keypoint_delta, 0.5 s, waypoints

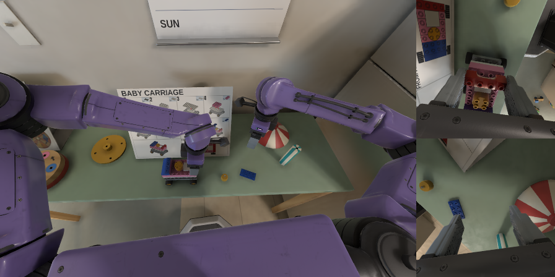R 176 474 324, 0 100 1, 39 -1 92, 76. L -51 511 230, -12 99 0, 2 0 -100, 63. Base. Camera 617, 0 83 55, 100 0 0

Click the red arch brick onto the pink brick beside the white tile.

R500500500 L500503501500500510501500488 B500500500
